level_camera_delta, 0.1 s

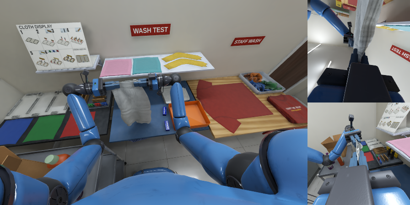R -102 399 453, -100 7 -6, -6 0 100, 8. L -208 399 440, 95 11 31, -31 1 95, 10. Base. Head -6 52. Camera 1690, 0 79 62, 100 0 0

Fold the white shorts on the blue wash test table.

R500499499500500500497 L500500499500500500495 B500500500 E500500
